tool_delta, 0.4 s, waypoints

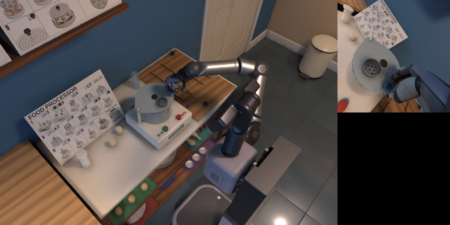R 18 1024 913, 0 100 0, -88 0 48, 14, tips 12 25 105, 20 51 106, 5 52 105, -8 36 47. Base. Camera 1257, 0 80 61, 100 0 0

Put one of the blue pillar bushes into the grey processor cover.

R624577473500500500486t502518494i498491497m501493497r500500500 B500500500
